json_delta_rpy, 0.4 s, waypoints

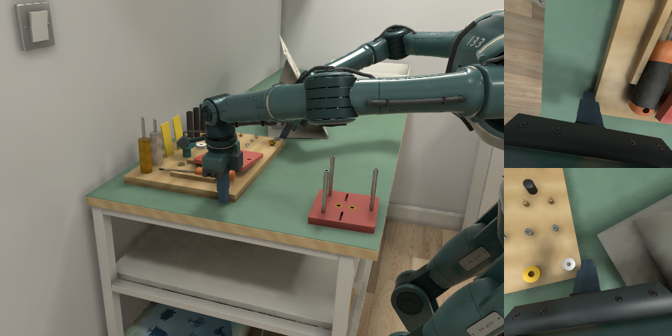R 588 -261 822, 42 -20 -89, 1 -97 22, 0. L 600 179 818, 0 -7 -100, 1 -100 7, 0. Base. Camera 203 1104 1310, 31 -87 -39, -94 -34 1

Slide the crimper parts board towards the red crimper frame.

{"right": {"position": {"x": -8.0, "y": 11.9, "z": 1.1}}, "left": {"position": {"x": -7.2, "y": -12.4, "z": 0.1}}, "base": {"forward": -0.1, "left": 0.2, "turn_left": 0.0}}
